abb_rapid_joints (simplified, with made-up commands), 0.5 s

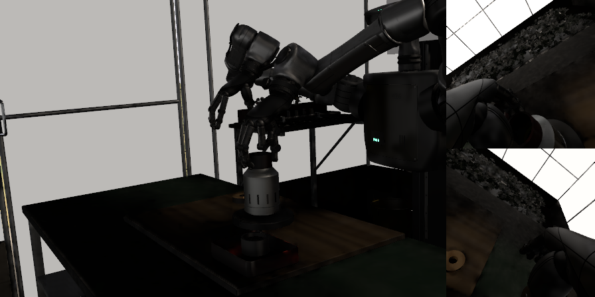R joints 91 62 -55 112 -104 93 -112, 558 -131 206, 0 0 -100, 100 0 0, 104, tips 9 -10 133, 25 112 135, 7 113 135, -11 113 131. L joints 118 64 -109 124 73 -70 108, 633 180 155, 0 -2 -100, -94 -35 1, 64, tips 12 -11 134, 25 -91 135, 7 -91 136, -11 -43 71. Torso joints 542. Camera 1082 1141 351, -35 -92 -16, -93 36 -6
T_ROB_R: MoveAbsJ [91.2,62.0,-55.3,112.1,-104.3,93.5,-111.9], v10, fine, tool0;
T_ROB_R: g_MoveTo 103.7;
T_ROB_R: Set_thumb [8.8,-9.9,133.1];
T_ROB_R: Set_index [24.9,112.2,134.9];
T_ROB_R: Set_middle [6.5,112.7,135.3];
T_ROB_R: Set_ring [-11.4,113.1,131.3];
T_ROB_L: MoveAbsJ [118.0,63.8,-109.4,124.5,72.6,-70.4,108.3], v10, fine, tool0;
T_ROB_L: g_MoveTo 63.8;
T_ROB_L: Set_thumb [12.1,-10.7,133.6];
T_ROB_L: Set_index [25.5,-90.9,135.4];
T_ROB_L: Set_middle [6.8,-90.5,135.7];
T_ROB_L: Set_ring [-11.0,-43.4,71.2];
Set_torso [541.9];

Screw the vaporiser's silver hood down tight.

T_ROB_L: MoveAbsJ [122.6,46.0,-111.8,105.8,103.5,-94.1,150.2], v150, fine, tool0;
T_ROB_L: g_MoveTo 63.7;
T_ROB_L: Set_thumb [12.0,-9.9,133.5];
T_ROB_L: Set_index [25.6,-91.6,135.4];
T_ROB_L: Set_ring [-11.0,-43.6,71.0];
